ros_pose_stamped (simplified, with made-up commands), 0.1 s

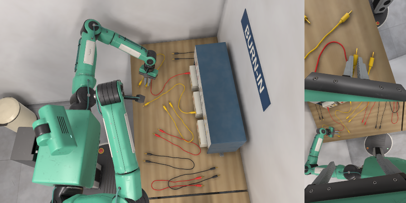R 314 147 650, -3 26 -97, 11 -96 -26, 110. L 337 531 41, -16 -36 -92, -93 36 2, 11. Base. Camera 529 -247 1611, -9 38 -92, 100 5 -8
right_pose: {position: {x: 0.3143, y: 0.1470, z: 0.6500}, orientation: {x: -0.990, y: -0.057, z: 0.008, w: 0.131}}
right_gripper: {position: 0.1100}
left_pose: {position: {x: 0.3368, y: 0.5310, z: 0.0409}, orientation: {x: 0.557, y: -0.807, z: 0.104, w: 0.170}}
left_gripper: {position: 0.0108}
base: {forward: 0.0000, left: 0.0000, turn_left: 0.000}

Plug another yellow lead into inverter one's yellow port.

right_pose: {position: {x: 0.3142, y: 0.1466, z: 0.6501}, orientation: {x: -0.990, y: -0.057, z: 0.008, w: 0.131}}
left_pose: {position: {x: 0.3598, y: 0.5291, z: 0.0671}, orientation: {x: 0.671, y: -0.724, z: 0.084, w: 0.136}}
left_gripper: {position: 0.0000}
